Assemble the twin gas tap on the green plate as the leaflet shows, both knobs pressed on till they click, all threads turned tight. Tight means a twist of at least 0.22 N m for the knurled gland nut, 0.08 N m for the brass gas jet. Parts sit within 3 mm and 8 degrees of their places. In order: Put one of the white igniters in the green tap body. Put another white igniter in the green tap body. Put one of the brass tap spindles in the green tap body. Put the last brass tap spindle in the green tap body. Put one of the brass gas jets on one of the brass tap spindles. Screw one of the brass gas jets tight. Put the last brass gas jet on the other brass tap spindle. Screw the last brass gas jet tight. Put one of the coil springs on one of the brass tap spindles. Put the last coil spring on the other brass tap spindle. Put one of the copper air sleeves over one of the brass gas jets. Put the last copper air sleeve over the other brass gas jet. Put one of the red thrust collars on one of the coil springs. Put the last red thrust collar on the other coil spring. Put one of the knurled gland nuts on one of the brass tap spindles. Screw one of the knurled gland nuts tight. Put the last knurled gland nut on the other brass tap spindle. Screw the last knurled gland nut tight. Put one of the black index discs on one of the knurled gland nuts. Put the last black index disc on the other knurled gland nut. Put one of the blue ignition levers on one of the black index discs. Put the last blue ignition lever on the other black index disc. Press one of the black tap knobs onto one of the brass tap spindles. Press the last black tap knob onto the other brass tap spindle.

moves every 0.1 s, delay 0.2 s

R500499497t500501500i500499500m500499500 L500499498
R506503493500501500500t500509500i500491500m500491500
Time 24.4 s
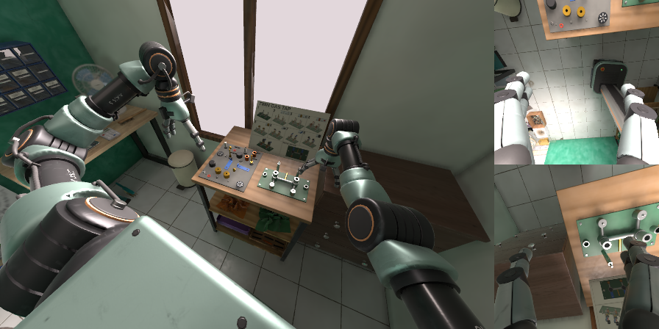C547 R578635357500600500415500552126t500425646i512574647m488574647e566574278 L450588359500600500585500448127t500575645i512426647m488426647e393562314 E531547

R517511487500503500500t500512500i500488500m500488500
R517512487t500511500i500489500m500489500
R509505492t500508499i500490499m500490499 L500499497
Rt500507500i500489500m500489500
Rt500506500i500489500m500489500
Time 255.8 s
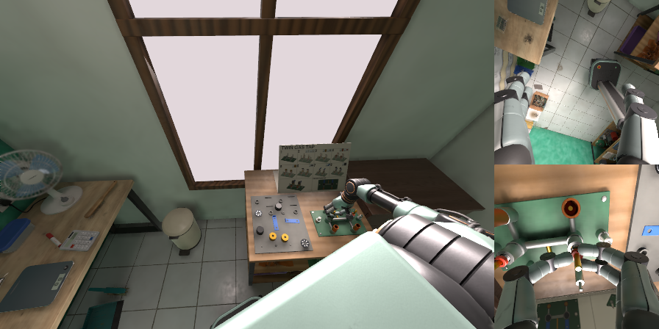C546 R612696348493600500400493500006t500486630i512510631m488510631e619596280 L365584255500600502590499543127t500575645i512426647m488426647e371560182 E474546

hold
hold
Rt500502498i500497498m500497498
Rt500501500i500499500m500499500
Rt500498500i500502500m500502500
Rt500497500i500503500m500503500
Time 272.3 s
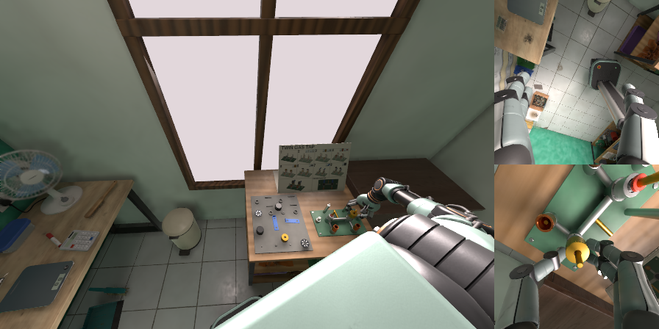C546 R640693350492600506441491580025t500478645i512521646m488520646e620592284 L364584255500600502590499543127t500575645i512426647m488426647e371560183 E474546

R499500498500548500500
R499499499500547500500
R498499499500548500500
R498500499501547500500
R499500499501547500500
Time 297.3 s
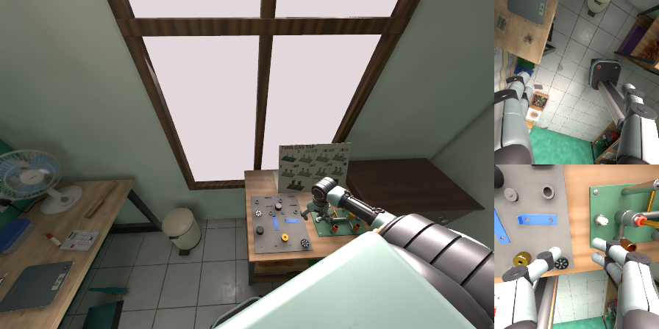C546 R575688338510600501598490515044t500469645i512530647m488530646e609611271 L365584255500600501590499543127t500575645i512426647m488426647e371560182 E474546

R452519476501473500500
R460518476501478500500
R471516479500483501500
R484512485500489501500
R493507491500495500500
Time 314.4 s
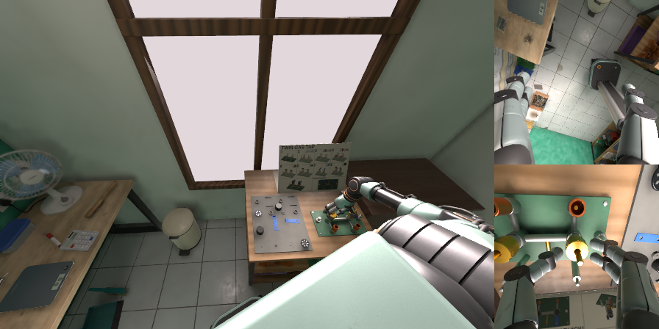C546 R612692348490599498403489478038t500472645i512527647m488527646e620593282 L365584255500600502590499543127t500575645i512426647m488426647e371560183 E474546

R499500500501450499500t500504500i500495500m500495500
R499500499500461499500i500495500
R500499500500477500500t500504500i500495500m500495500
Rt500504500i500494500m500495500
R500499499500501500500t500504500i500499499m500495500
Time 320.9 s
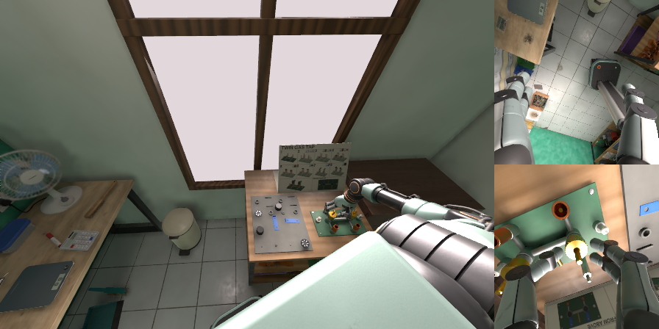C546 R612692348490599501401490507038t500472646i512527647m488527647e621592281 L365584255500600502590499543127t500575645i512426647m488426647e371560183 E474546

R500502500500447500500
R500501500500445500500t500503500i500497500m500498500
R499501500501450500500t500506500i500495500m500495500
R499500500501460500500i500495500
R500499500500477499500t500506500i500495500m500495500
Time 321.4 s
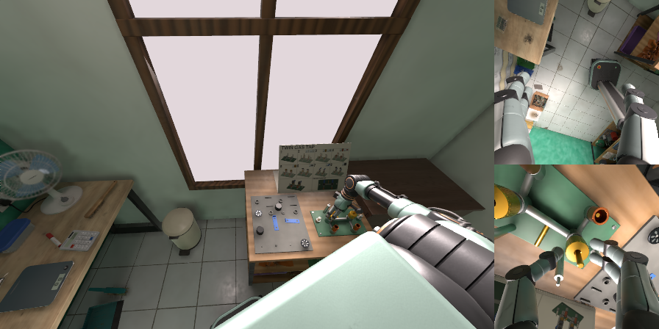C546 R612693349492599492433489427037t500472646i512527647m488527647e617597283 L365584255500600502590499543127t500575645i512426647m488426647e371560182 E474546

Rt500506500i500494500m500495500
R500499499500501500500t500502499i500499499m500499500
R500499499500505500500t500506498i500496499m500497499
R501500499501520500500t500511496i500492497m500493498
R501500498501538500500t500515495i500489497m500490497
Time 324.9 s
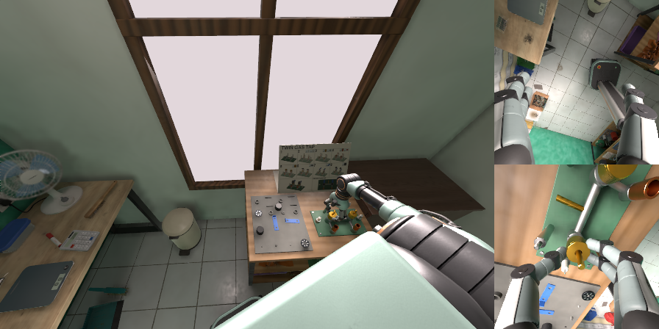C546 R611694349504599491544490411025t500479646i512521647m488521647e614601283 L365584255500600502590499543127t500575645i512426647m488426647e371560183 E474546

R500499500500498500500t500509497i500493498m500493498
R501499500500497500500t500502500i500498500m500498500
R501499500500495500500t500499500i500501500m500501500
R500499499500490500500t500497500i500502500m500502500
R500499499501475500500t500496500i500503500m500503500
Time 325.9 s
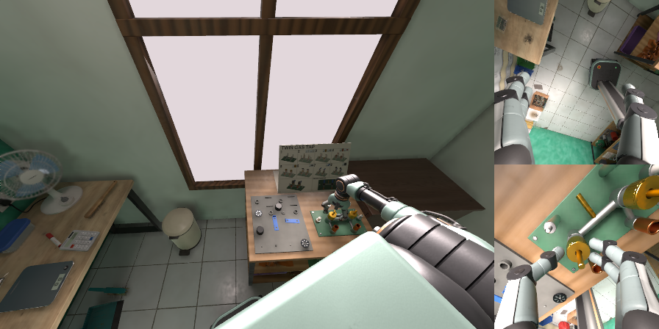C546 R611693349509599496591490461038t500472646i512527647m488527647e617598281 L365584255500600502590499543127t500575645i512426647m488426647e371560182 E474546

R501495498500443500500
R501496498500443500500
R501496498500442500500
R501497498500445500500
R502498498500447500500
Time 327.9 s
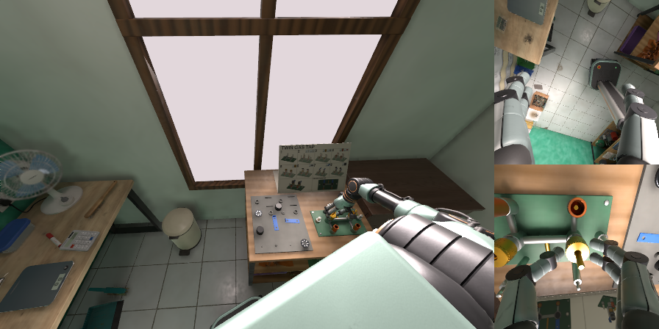C546 R612694348490599497404489475033t500475645i512525646m488525646e618595282 L365584255500600502590499543127t500575645i512426647m488426647e371560182 E474546

R500499499500501500500m500496500
R500499499500506500500i500501500m500496500
R501499499500519499500t500505499i500498499m500499500
R501499499500535499500t500510497i500494498m500495498
R501499498500545500500t500513497i500491498m500493498
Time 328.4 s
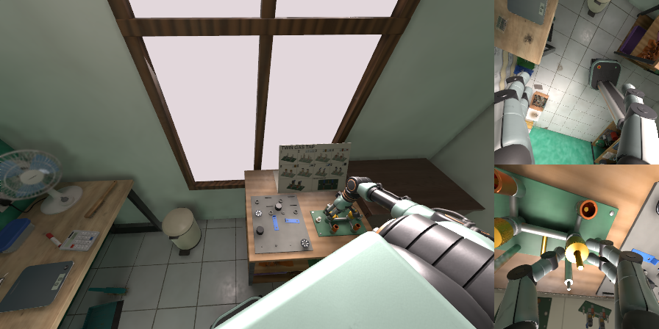C546 R612694348490599496407489465029t500475645i512521647m488521646e618595282 L365584255500600502590499543127t500575645i512426647m488426647e371560183 E474546

R500499498500550501500t500511497i500491498
R499499498500551500500t500511497m500492498
R499499498500550500500i500491497
R499499498501549500500
R499499498500547500500t500508498i500493498m500495499
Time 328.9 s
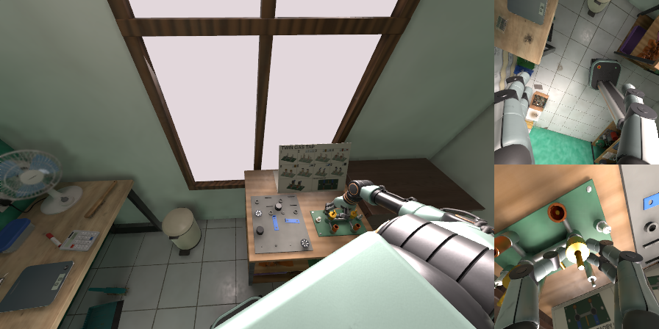C546 R612694348492600505415490551025t500478645i512520647m488521646e622591279 L364584255500600502590499543127t500575645i512426647m488426647e371560183 E474546

R499499498500547501500m500495498
R498500499500547500500
R498500499500548500500t500509497
R498499499501550500500m500494498
R498499499500551500500t500511496i500491497m500492498
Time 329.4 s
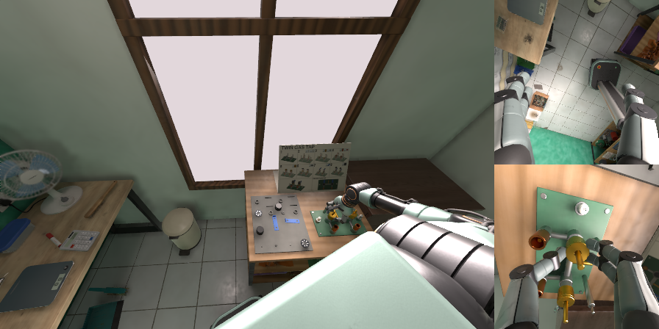C546 R612694348498600510478490597026t500478645i512520646m488521646e623590278 L364584255500600502590499543127t500575645i512426647m488426647e371560183 E474546

R498500500500552501500t500510497i500492497m500493498
R498499500501552500500t500511497i500491497m500492498
R499499500501546500500t500512496i500490497m500491497
R499499500500536500500
R499499500500521500500
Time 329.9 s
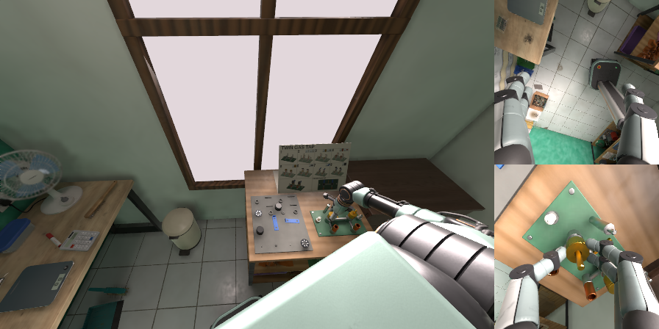C546 R611694348508599507573489567025t500479645i512521646m488521646e620594278 L364585255500600502590499543127t500575645i512426647m488426647e371561183 E474546

R500499500500508500500
hold
hold
R500499500500508500500t500515495i500487496m500488497
R499499500500517500500t500524489i500480492m500481493
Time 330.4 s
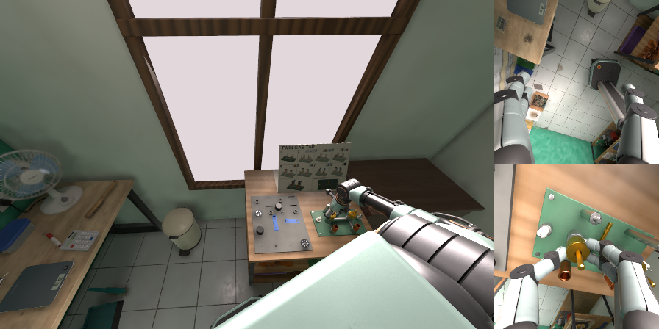C546 R611694348509599504588490546025t500479645i512521646m488521646e619596278 L364584255500600502590499543127t500575645i512426647m488426647e371560183 E474546

R499499500501522500500t500529486i500476490m500477491
R500499500501523500500t500530485i500475489m500476490
R500499500500524500500m500475490
R500499500500524500500
R500499500500524500500
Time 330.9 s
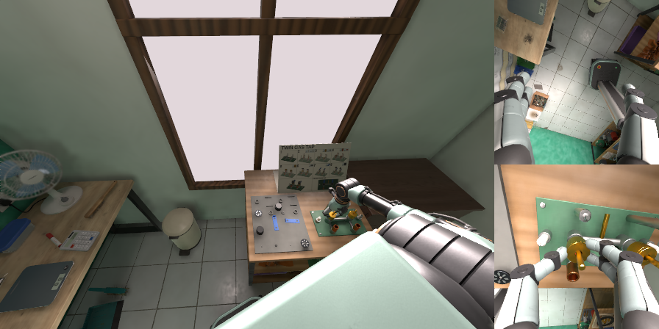C546 R611694348510599502598489518024t500480645i512520646m488521646e618597279 L364584255500600502590499543127t500575645i512426647m488426647e371561183 E474546

R500499500500524500500
R500499500500525500500
R500499500501524500500
R500499500501524500500
R500499500500524500500
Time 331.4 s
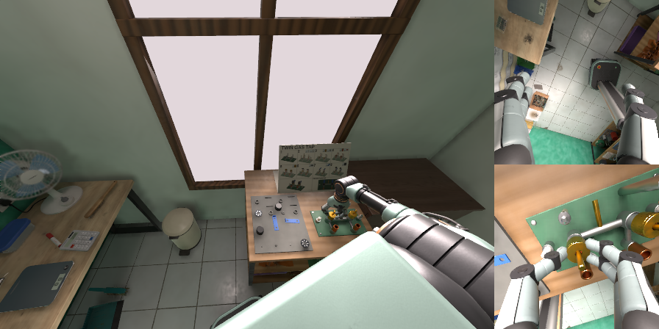C546 R611694349510599496595489469023t500480645i512520646m488521646e616600281 L364584255500600502590499543127t500575645i512426647m488426647e371560183 E474546

R500499500500524500500
R501499500500525500500
R500499499500525500500
R499499498501524500500i500478491m500474489
R498498498501521501500
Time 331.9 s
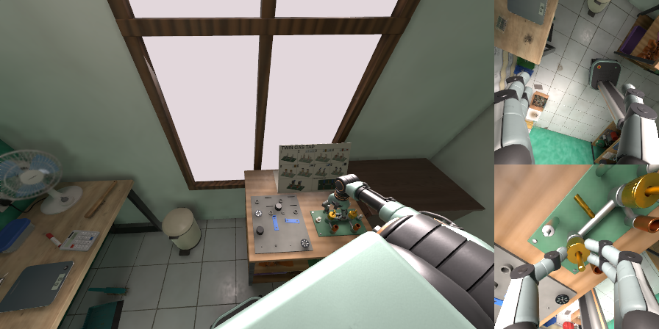C546 R612694349508599492572489432023t500480645i512518645m488522646e614601282 L364584255500600501590499543127t500575645i512426647m488426647e371560182 E474546

R498498497500517501500
R498499498500510500500
R498499498
hold
hold
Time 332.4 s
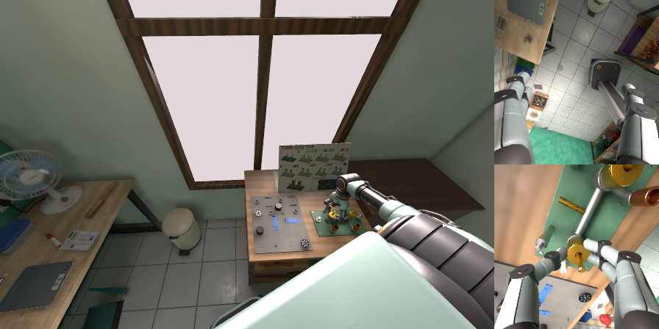C546 R612694349505599491551490415023t500480645i512517645m488522647e614601283 L364584255500600501590499543127t500575645i512426647m488426647e371560182 E474546

R497498497t500515494i500489496m500486495
R497495497t500499500i500501500m500499500
R497485497t500499500i500502500m500501500
R497473498i500501500
R497468497t500499500i500501500m500502500
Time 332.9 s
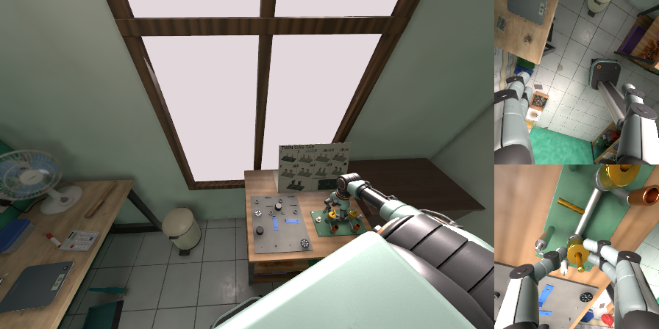C546 R612693349505599491550490414025t500478645i512518646m488523647e614600282 L364584255500600501590499543127t500575645i512426647m488426647e370560182 E474546

R494474494500498500500t500490500i500511500m500510500
R481488487500492501500t500488501i500514501m500510500
R467503478501486502500
R460515471502486502500
R458522467502487502500
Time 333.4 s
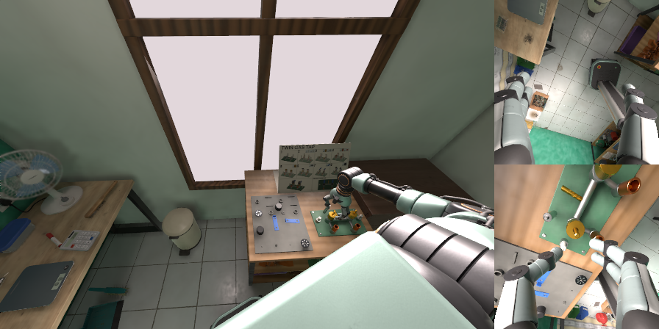C546 R605682345505600492557491419043t500470645i512528646m488531647e623586284 L365585255500600502590499543127t500575645i512426647m488426647e371560183 E474546

R457527463502490502500t500499500
R458528462502493502500i500501500
R463523465501496501500
R466519468501498501500
R476511478501504501500
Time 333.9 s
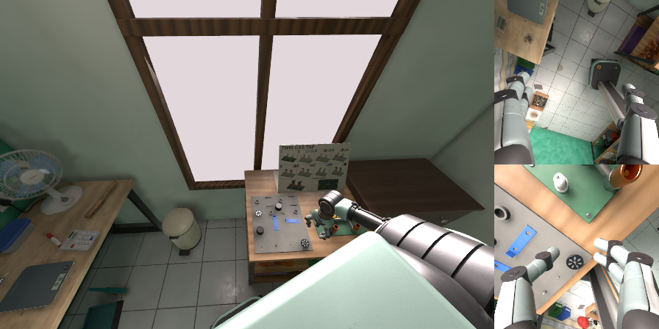C546 R580697325503600497572495431049t500466646i512533647m488533647e615605265 L365584255500600502590499543127t500575645i512426647m488426647e371560183 E474546

R487505488500507501500
R496501496499505500500
R500500499
hold
hold
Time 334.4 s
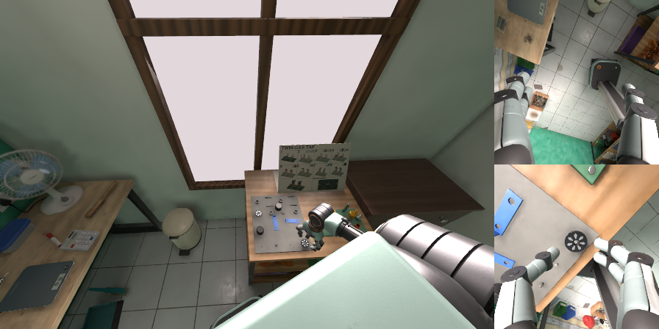C546 R573700319503600497568496426049t500466646i512533647m488533647e610611258 L365585255500600502590499543127t500575645i512426647m488426647e371561183 E474546

hold
hold
R501506499501501501500
R501512499
R501516499501501501500
R501517499
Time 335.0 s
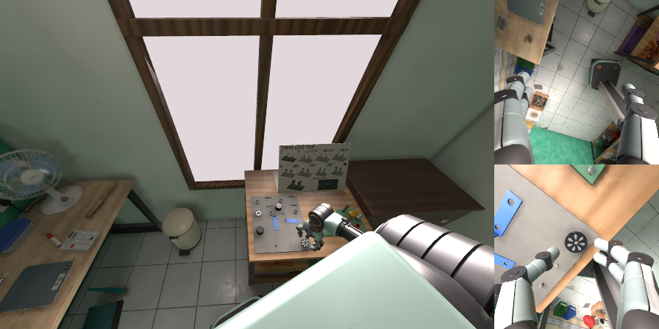C546 R574702319502600497567497426049t500466646i512533647m488533647e609612258 L365585255500600502590499543127t500575645i512426647m488426647e371561183 E474546

R501512499
R500507499
hold
hold
Rt500504500i500496500m500496500
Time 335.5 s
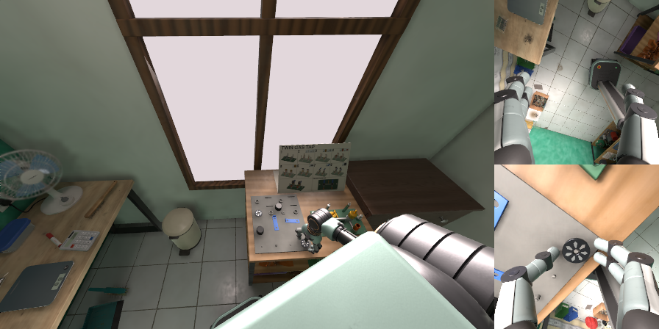C546 R574709319501600498567498425049t500466646i512533647m488533647e605615256 L365585255500600502590499543127t500575645i512426647m488426647e371560183 E474546

Rt500505500i500495500m500495500
Rt500505500i500495500m500495500
Rt500505500i500495500m500495500
Rt500505500i500495500m500495500
Rt500506500i500495500m500495500
Rt500501500i500495500m500495500
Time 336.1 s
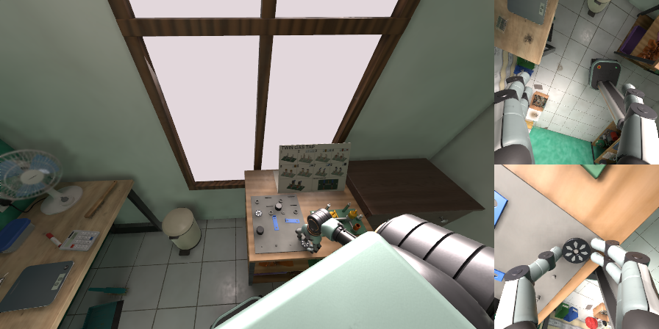C546 R573708319501600498567498425039t500471646i512528647m488528647e605615256 L365585255500600502590499543127t500575645i512426647m488426647e371561183 E474546

Ri500499500m500498500
Rt500505498i500497499m500497499
R501500500t500510497i500495498m500495498
Rt500514496i500492498m500492498
R501497499m500492498
R501494499m500491498
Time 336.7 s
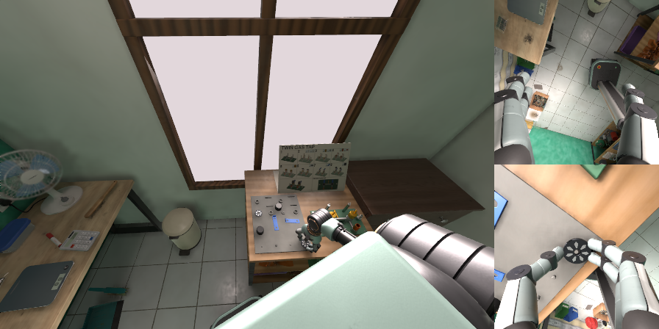C546 R574709319501600498567498425032t500474645i512524646m488524647e605615256 L365585255500600502590499543127t500575645i512426647m488426647e371561183 E474546

R501490499t500511497
R500486499i500492498
R501484500
R501486501
R500491501500499500500
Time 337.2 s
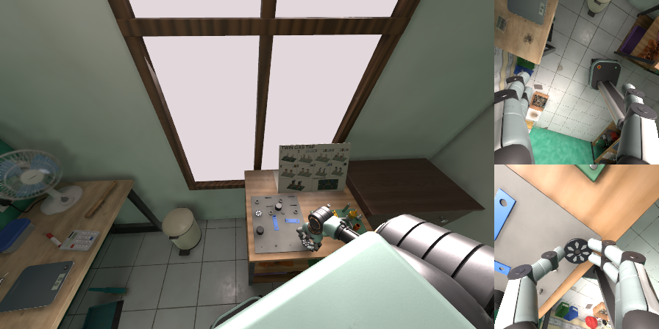C546 R573703319501600498567498425031t500476645i512524647m488524647e609612257 L365585255500600502590499543127t500575645i512426647m488426647e371560183 E474546

hold
R501499499
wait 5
R501500500
hold
hold
R501499499
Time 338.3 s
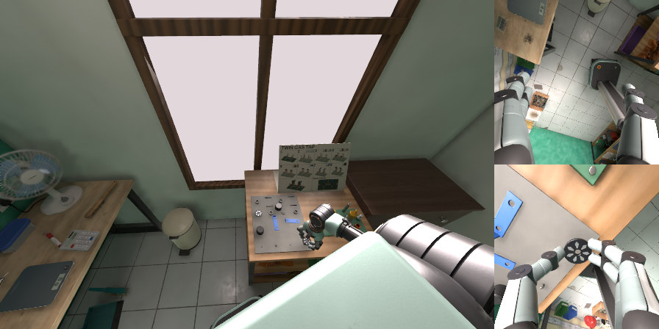C546 R574701319501600498567498426031t500476645i512524647m488524647e611611258 L365585255500600502590499543127t500575645i512426647m488426647e371561183 E474546

hold
R500494503500497500500
R499486510500492500500
R504477522500491500500
R513470535
R523468544499500500500
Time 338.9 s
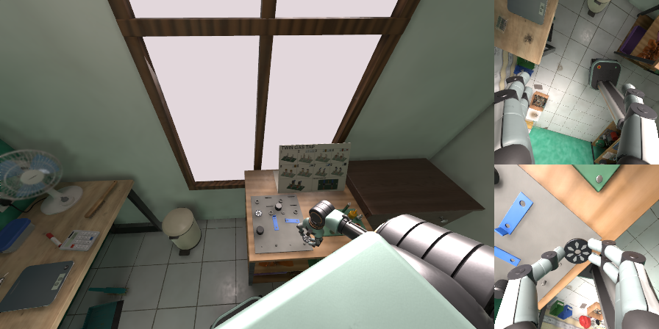C546 R574695324502600498573498432031t500476645i512524647m488524647e613608263 L365585255500600502590499543127t500575645i512426647m488426647e371561183 E474546

R534472545499503500500
R542478540
R548482536501499500500
R553486530501497500500
R558488525500496500500
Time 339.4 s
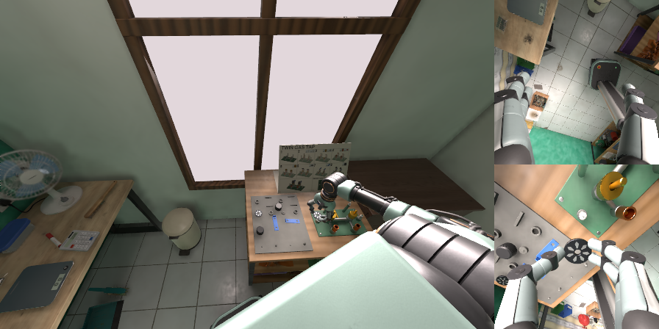C546 R593682347502600497573497432031t500476645i512524647m488524647e621592281 L365584255500600501590499543127t500575645i512426647m488426647e371560182 E474546

R560492517500496500500
R562496510500496500500
R561501501500496499500
R553504491501496499500
R544506485
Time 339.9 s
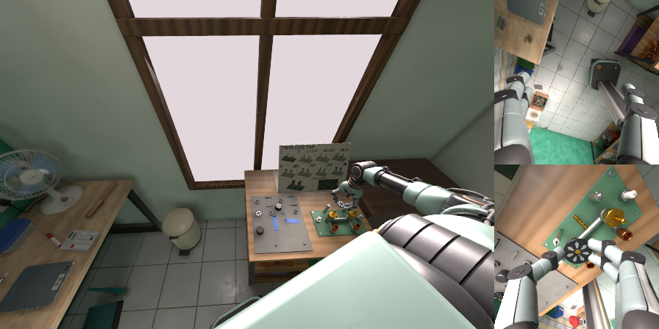C546 R622679356501600497577497436031t500476645i512524647m488524647e623583287 L365584255500600502590499543127t500575645i512426647m488426647e371560182 E474546

R531505485
R515504489500499500500
R505501495
hold
R500499499
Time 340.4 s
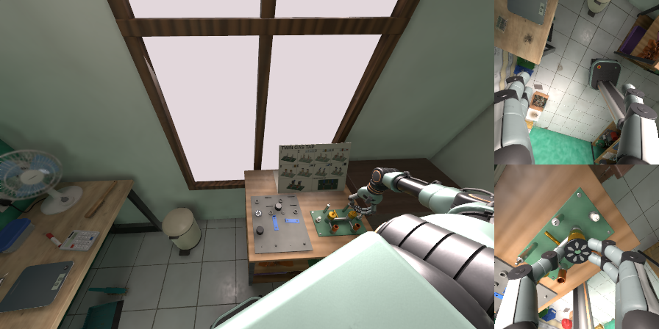C546 R639682350502600498579497439031t500476645i512524647m488524647e625580286 L364584255500600502590499543127t500575645i512426647m488426647e371560183 E474546

hold
hold
hold
R499499498
hold
hold
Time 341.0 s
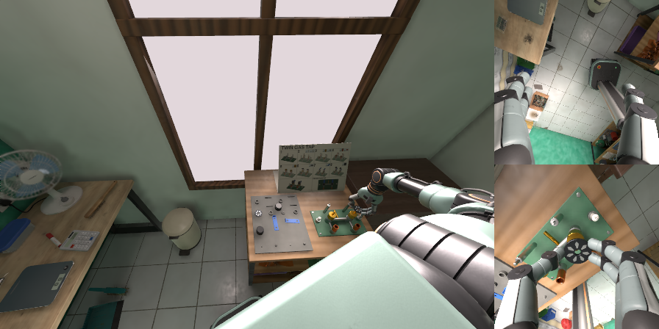C546 R639682350502600498579497439031t500476645i512524647m488524647e625580286 L364584255500600502590499543127t500575645i512426647m488426647e371560183 E474546

R500498499
hold
R500499499
R500502500499500499500
R499504501
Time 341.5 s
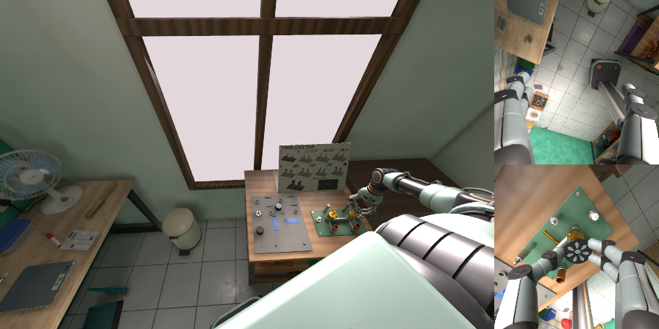C546 R639682350502600498579497439031t500476645i512524647m488524647e625580286 L365584255500600502590499543127t500575645i512426647m488426647e371560182 E474546

R498504500499500499500
R499504499
R500504498
R500504499
hold
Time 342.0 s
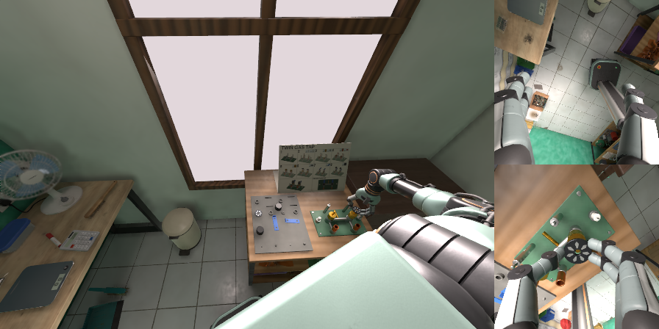C546 R639684350503600496579495439031t500476645i512524647m488524647e623584286 L364584255500600501590499543127t500575645i512426647m488426647e371560182 E474546

hold
R500499499
hold
R500500499
R501507499
R501514499
R500514499
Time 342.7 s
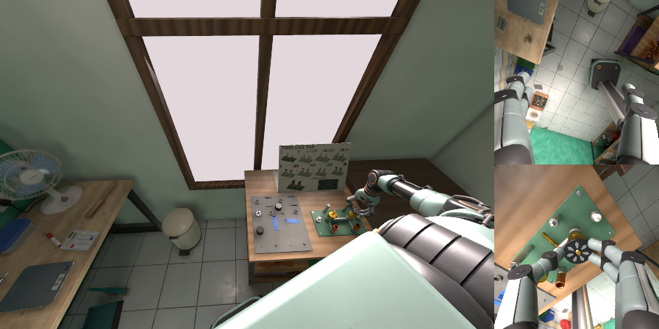C546 R639686350503600496579495440031t500476645i512524647m488524647e621588286 L364584255500600502590499543127t500575645i512426647m488426647e371560182 E474546

R500510499
R500504499
hold
hold
Rt500507498i500494498m500492498
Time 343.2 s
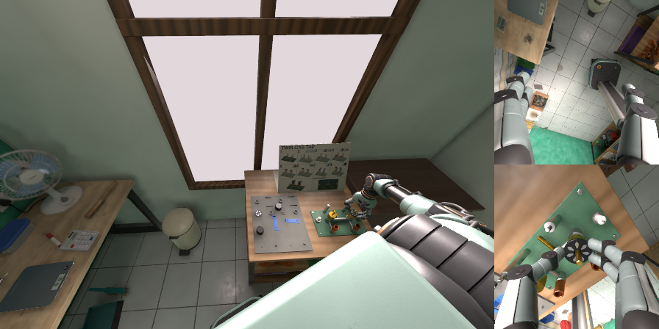C546 R639692350503600496579495439031t500476645i512524647m488524647e618593286 L364584255500600501590499543127t500575645i512426647m488426647e371560182 E474546

Rt500503499i500498499m500497499
Rt500499500i500501500m500501500
R500500499t500498500i500502500m500502500
Rt500497500i500503500m500504500
Rt500496500i500504500m500505500
